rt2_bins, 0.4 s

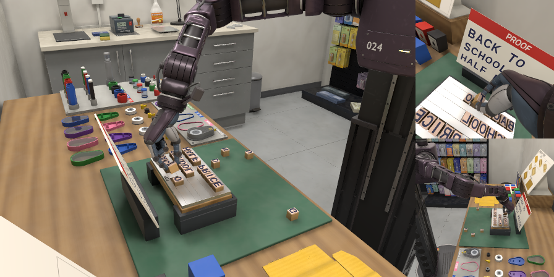R 539 -225 114, -17 30 -94, 96 -18 -23, 7, tips 13 26 104, 13 53 105, 6 38 53, -8 35 48, -18 35 43. Base. Camera 861 300 491, -56 -69 -46, -78 63 0

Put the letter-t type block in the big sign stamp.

0 126 130 117 128 127 126 255 128 128 128 128 128 128 128 128 128 128 128 128 128 128 128 128 128 128
